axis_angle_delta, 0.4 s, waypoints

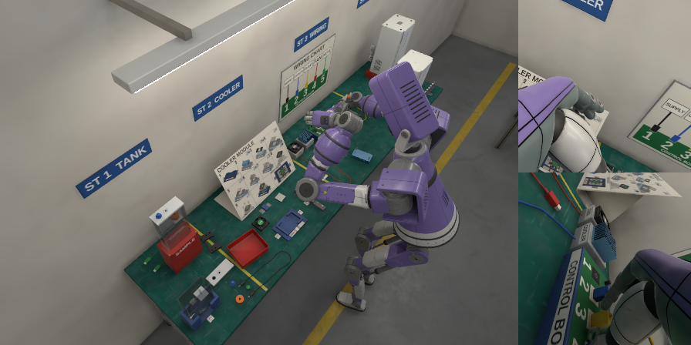R 507 -480 59, 54 -6 -84, 42 88 21, 13, tips 16 27 124, 15 67 125, 6 44 74, -10 40 66. L 428 -84 460, 17 -78 -60, -95 -30 12, 96, tips 15 12 123, 21 -106 124, 4 -106 125, -13 -107 122. Base. Camera 157 1031 1454, 29 -56 -78, -89 -45 -1

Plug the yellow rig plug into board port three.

right position: -1.8 0.1 3.4; rotation: 0.41 0.28 -0.87 0.7; gripper: 2.0; thumb: 0.2 -0.5 0.1; index: -0.1 0.2 0.1; middle: 0.0 0.0 -0.1; ring: 0.0 0.0 0.0
left position: 0.0 0.0 0.0
base: 0.0 0.0 0.0
